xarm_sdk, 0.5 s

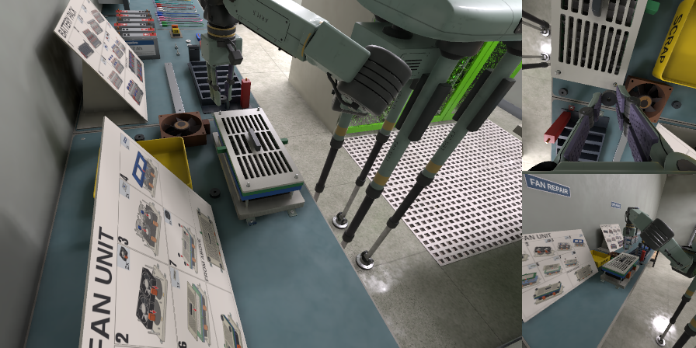R 623 -33 142, 0 -1 -100, 98 22 0, 23. Base. Camera 769 623 513, -29 -65 -70, -94 31 9
arm.set_servo_cartesian([622.9, -32.9, 142.4, -179.8, 0.4, 102.4])
arm.set_gripper_position(164)
base.move(0.0, 0.0, 0.0)

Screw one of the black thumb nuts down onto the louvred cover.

arm.set_servo_cartesian([632.6, -20.2, 126.6, -180.2, 0.1, 105.4])
arm.set_gripper_position(104)
base.move(-0.2, 0.0, 0.0)
